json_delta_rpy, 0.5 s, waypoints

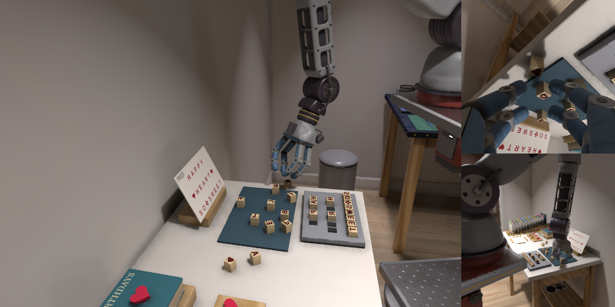R 646 29 64, 44 25 -86, -49 87 0, 25, tips 18 -21 146, 18 20 146, -18 21 146, -18 -20 146. Base. Camera 800 862 491, 0 -92 -40, -100 3 -6

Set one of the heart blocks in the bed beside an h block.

{"arm": {"position": {"x": 2.8, "y": -0.9, "z": -31.6}, "rotation": {"roll": -0.1, "pitch": 0.0, "yaw": -2.5}, "thumb": {"thumb_x": 0.0, "thumb_y": -0.3, "thumb_z": -0.1}, "index": {"index_x": 0.0, "index_y": 0.7, "index_z": -0.1}, "middle": {"middle_x": 0.0, "middle_y": -0.2, "middle_z": -0.3}, "ring": {"ring_x": 0.0, "ring_y": 0.4, "ring_z": -0.3}}, "base": {"forward": -0.2, "left": 0.1, "turn_left": 0.0}}
